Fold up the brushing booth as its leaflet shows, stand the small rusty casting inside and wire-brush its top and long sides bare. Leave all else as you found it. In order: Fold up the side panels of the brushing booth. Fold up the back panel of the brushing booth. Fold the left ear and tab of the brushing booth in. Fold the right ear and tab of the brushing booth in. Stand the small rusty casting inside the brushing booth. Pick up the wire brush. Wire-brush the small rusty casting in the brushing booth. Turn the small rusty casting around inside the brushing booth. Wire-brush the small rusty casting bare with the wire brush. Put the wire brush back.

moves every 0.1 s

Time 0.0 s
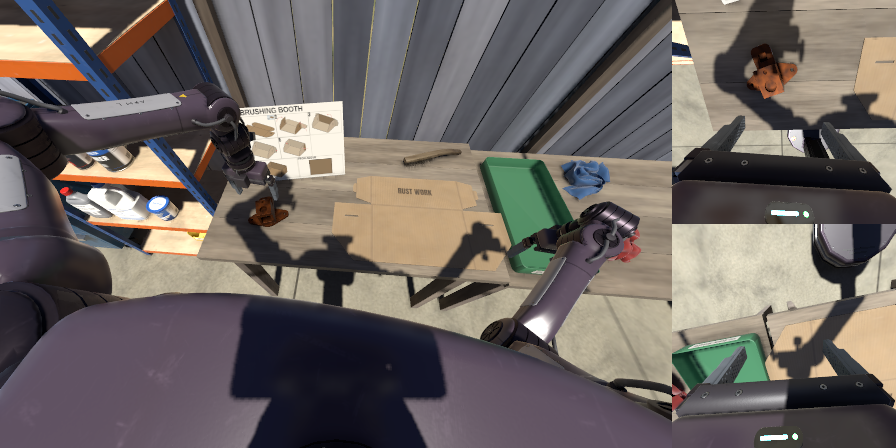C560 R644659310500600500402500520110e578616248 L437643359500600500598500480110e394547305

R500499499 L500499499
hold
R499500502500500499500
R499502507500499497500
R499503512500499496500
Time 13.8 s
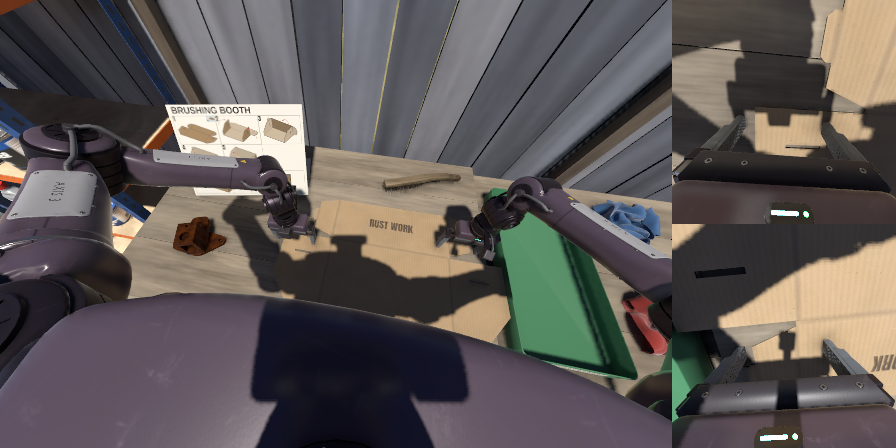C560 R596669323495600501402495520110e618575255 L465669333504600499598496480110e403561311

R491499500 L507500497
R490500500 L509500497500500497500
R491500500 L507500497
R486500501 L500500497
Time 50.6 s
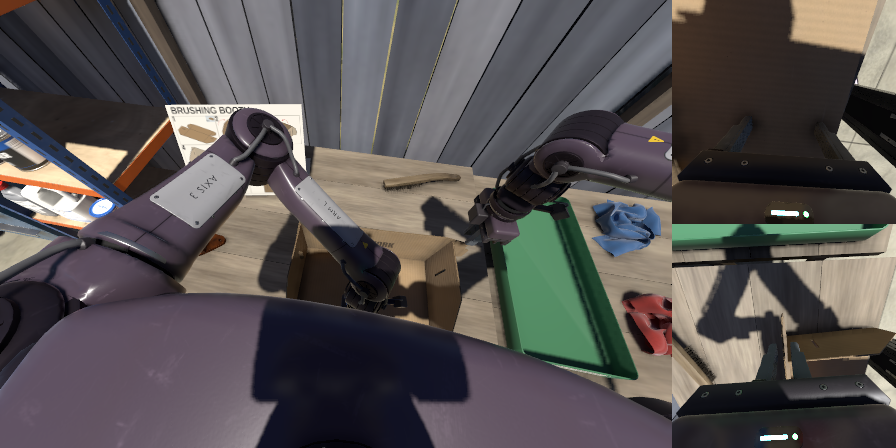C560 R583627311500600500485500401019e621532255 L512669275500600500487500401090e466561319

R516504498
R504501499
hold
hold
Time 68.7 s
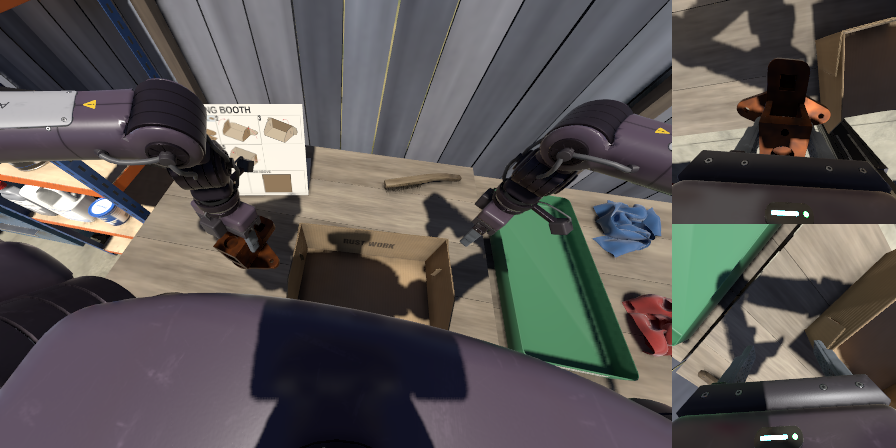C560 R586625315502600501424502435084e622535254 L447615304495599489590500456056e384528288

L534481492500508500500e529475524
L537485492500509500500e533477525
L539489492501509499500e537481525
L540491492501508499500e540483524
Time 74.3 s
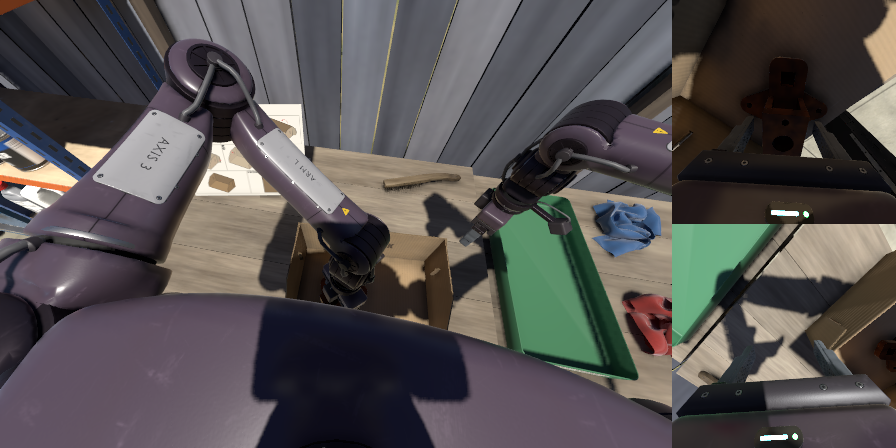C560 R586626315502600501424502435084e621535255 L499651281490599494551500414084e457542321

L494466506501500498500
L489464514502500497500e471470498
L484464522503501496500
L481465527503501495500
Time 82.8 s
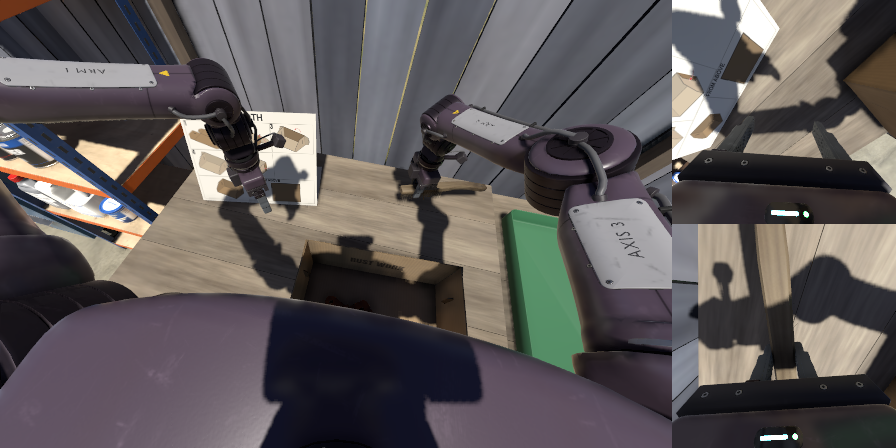C560 R565652367500600500509500400029e574554297 L448625342500600499545499411084e393528300

hold
R501499496
hold
R501498497
hold
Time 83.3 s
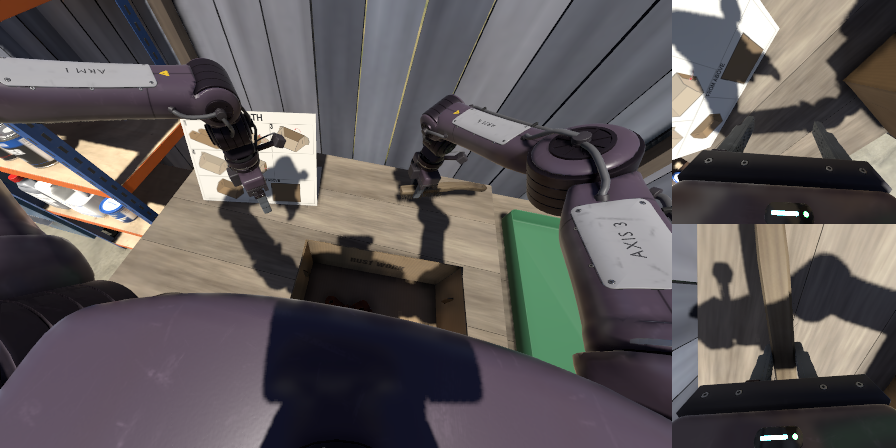C560 R565652367500600500509500400029e574553297 L448625342500600500545500411084e393528300

hold
R500486494
R500472491
R501461489
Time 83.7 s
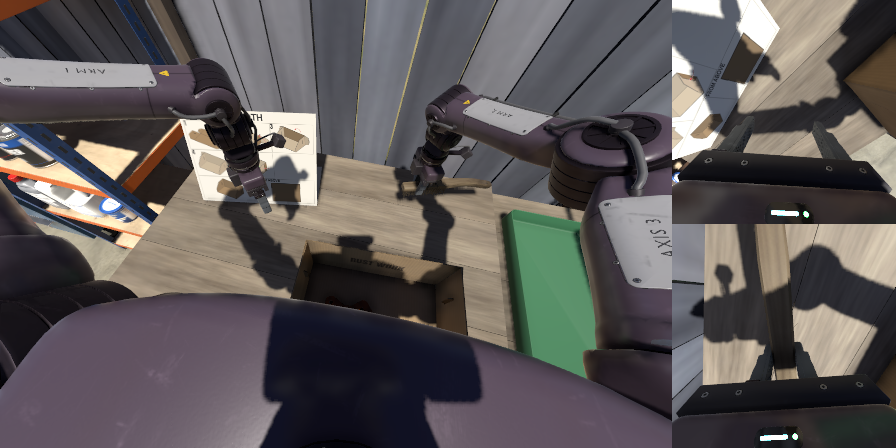C560 R565644365500600500509500400029e579549296 L448625342500600499545499411084e393528299

R500456486
R500453486
R500455485
R499464478499502500500e515477488
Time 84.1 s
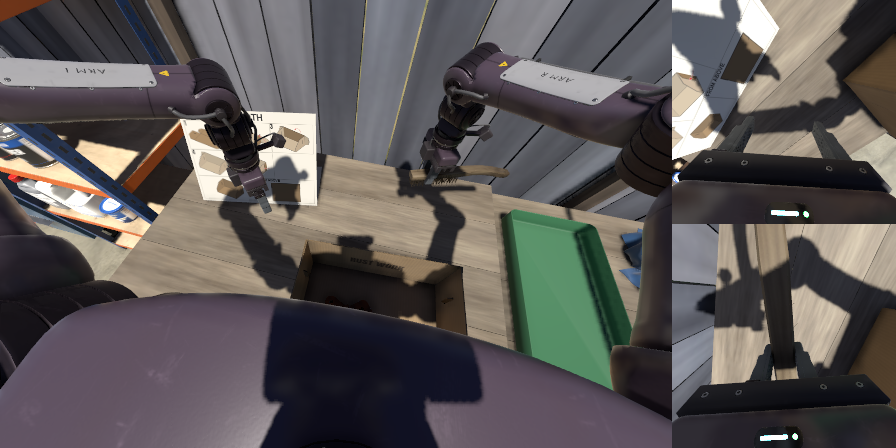C560 R565627360500600501509501400029e587537291 L448625342500600500545500411084e393528300

R498475469500505500500e518476485
R498487460500507500500e524484481
R498495453500509500500e525488479
R498499451499509500500e524491478
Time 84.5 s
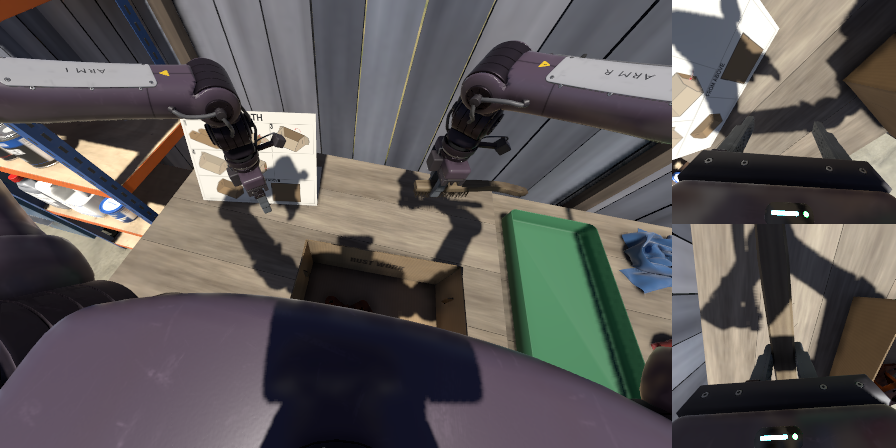C560 R563620341500600501497501400029e599528282 L448625342500600499545499411084e393528300

R498500450499509500500e522496479
R497500451499509500500e523501478
R496499451500509500500e521502478
R497499451500510500500e515496479
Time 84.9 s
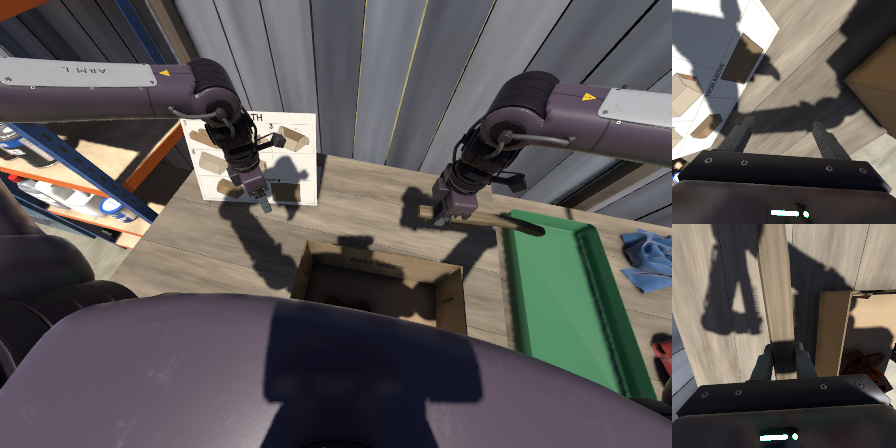C560 R562620323500600501485501401029e610527270 L448625342500600499545499411084e393528300

R497499453499509500500e513493480
R497500458499507500500e511497483
R498500468499506500500e508500488
R499500483
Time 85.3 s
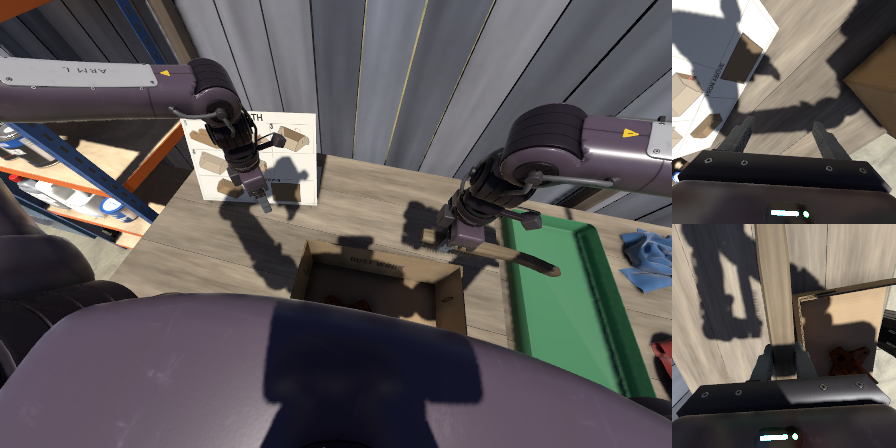C560 R560620304500600500472500404029e615526262 L448625342500600500545500411084e393529301

R500499495
hold
hold
hold
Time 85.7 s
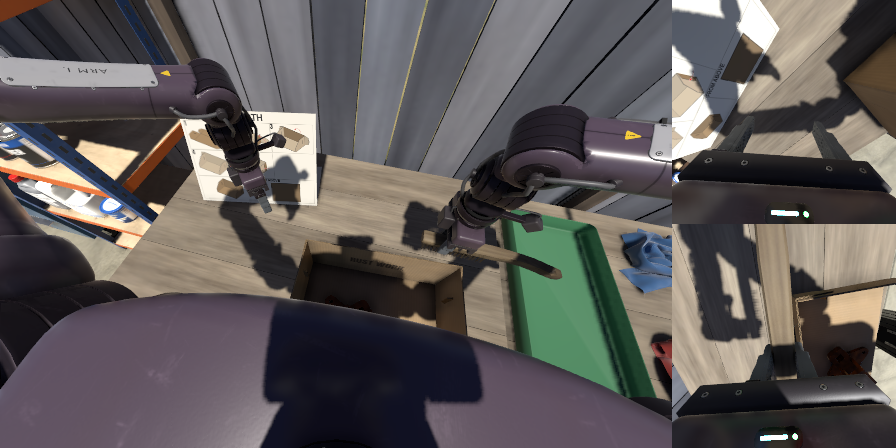C560 R560620304499600500472500404029e616526261 L448625342500600499545499411084e393528300

R500499498
hold
R500499499
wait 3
R500499499
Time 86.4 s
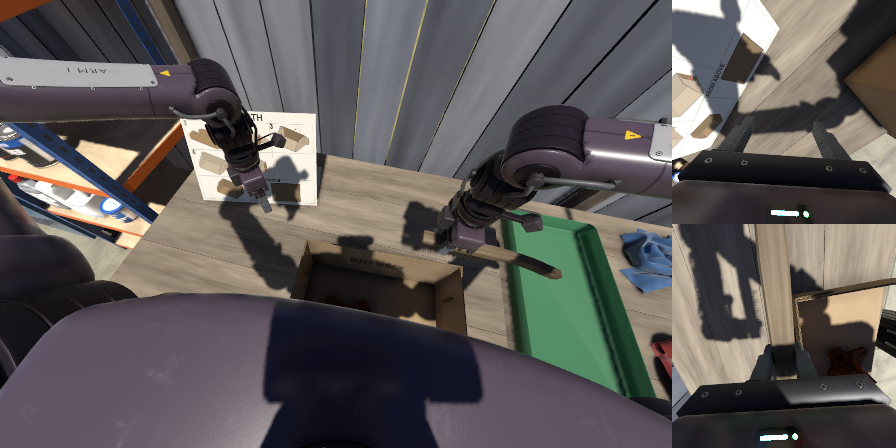C560 R560620304500600500472500404029e616526261 L448625342500600500545500411084e393528300

B494499500
B483496500
B471493500
B461491500
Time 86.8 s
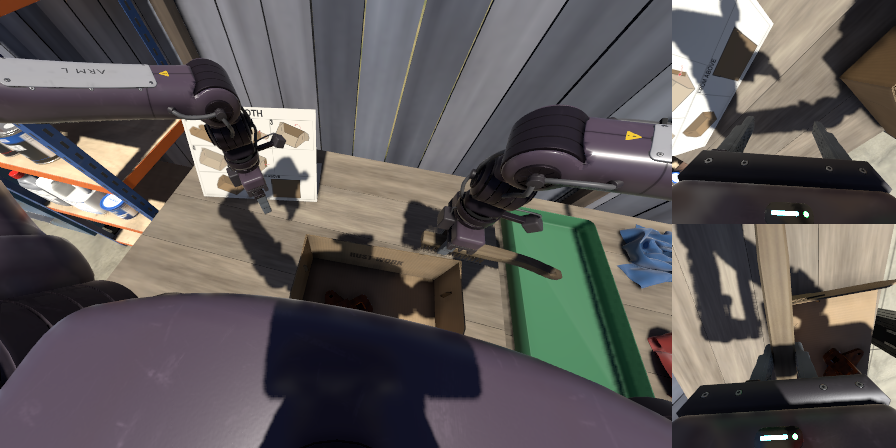C561 R560620302500600499472499404029e616526259 L448626341500600499545499411084e393528297

B451490500
B445488500
B441487500
B440487500
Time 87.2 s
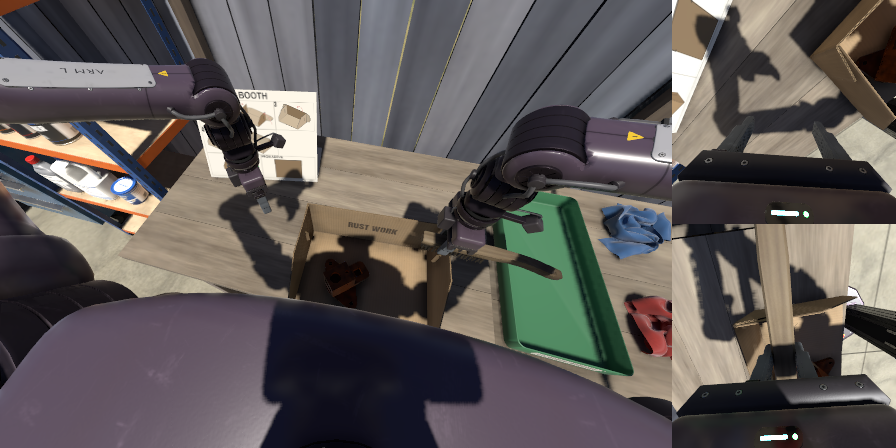C560 R560620304500600500472500404029e616526262 L448625342500600500545500411084e393528300

B440487500
B443487500
B448488500
B455490499
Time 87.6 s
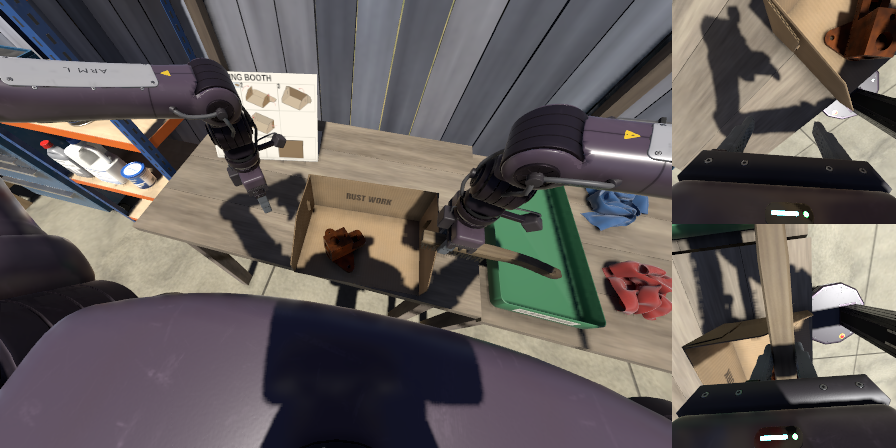C560 R560620304500600500472500404029e616526263 L448625343500600500545500411084e393528301

B465493499
B476495500
B487497501
hold
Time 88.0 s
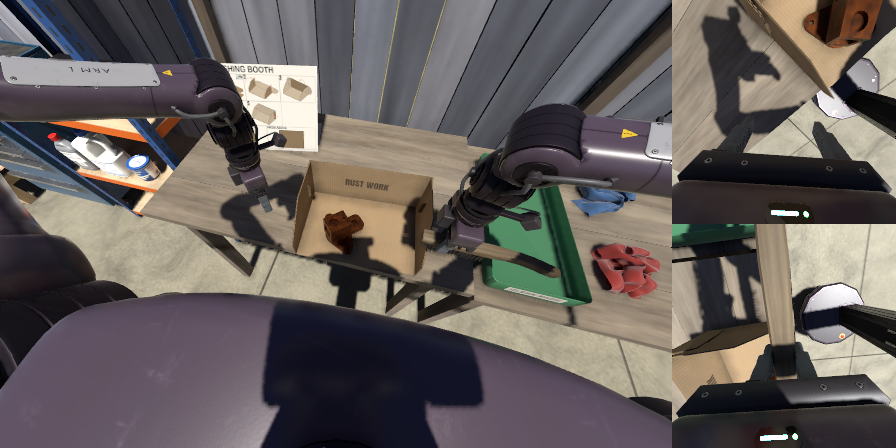C560 R560620305499600500472500404029e615526264 L448625343500600500545500411084e394529303

hold
hold
hold
hold
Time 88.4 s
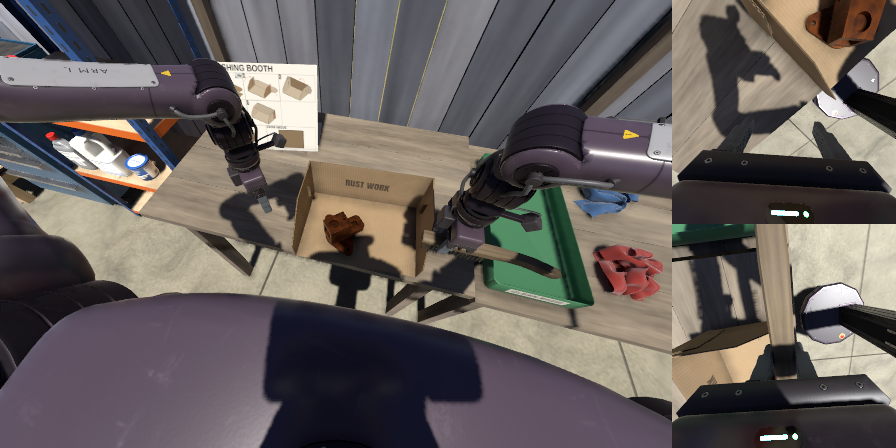C560 R560620304500600500472499404029e616526261 L448625342500600499545499411084e393528299

hold
hold
hold
R488500505500506500500
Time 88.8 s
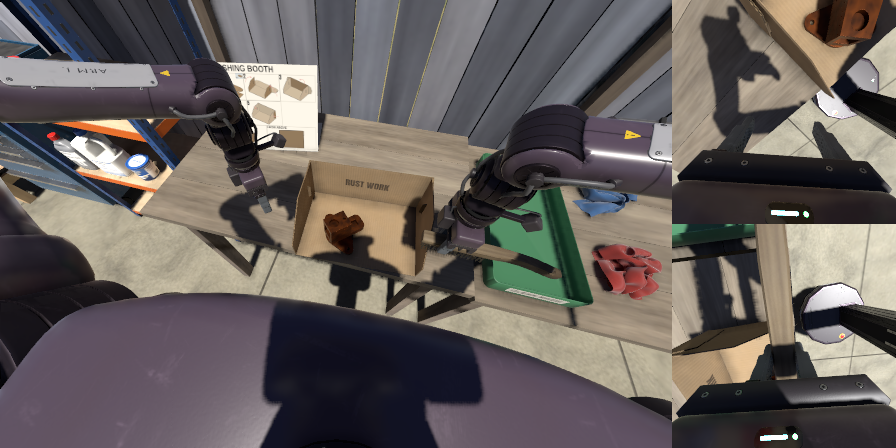C560 R560620304500600500472500404029e616526262 L448625342500600500545500411084e393528301

R474501510500512500500
R463502513500517499500
R456502517500520499500
R454502518500521500500e463501537
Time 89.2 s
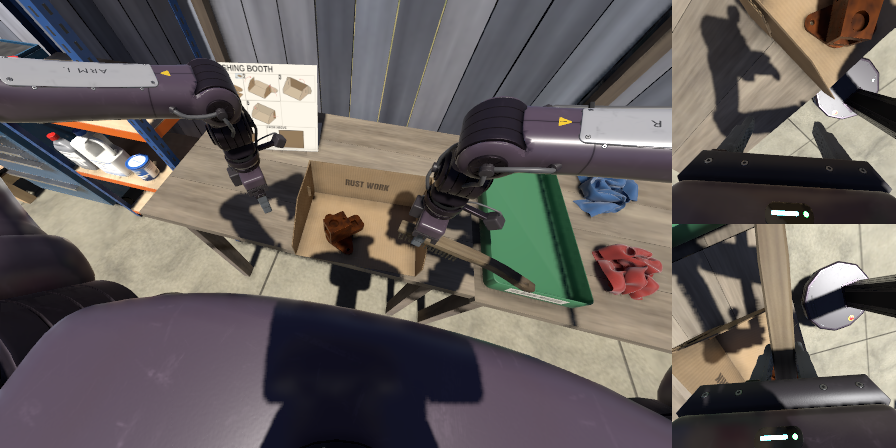C560 R545621311500600500449500414029e605526276 L448625342500600500545500411084e393528300

R454503518500521500500e462502533
R456506517501518500500e461506530
R457509517501515500500e461510527
R458511517500513500500e460512524
